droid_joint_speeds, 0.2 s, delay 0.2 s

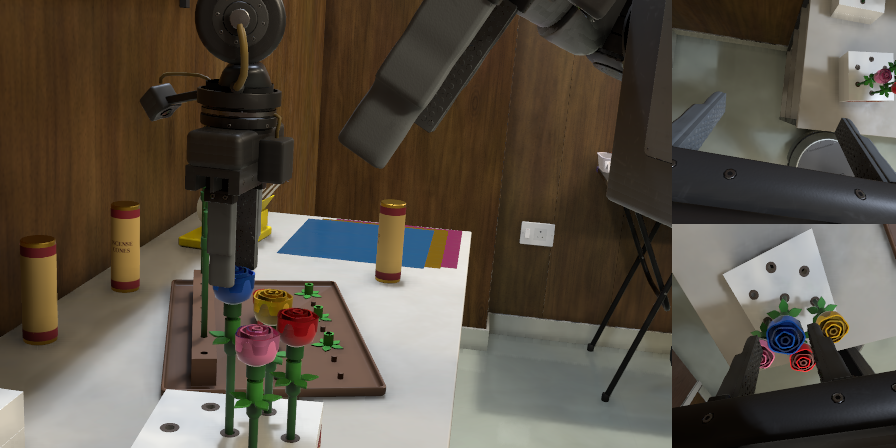R joints 113 1 -117 84 -66 26 19, 552 -39 233, 0 0 -100, -44 -90 0, 46. L joints -30 128 49 122 -56 15 134, 510 312 409, 45 -22 -87, -45 -89 0, 110. Torso joints 783. Base. Camera 617 683 451, -20 -95 -24, -98 19 6

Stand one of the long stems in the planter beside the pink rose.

[0.11, 0.36, 0.02, 0.26, -0.08, -0.02, -0.01, 0.58, 0.00, 0.02, 0.01, 0.00, 0.00, 0.00, 0.02, 0.00, 0.000, 0.000, 0.000, 0.00]
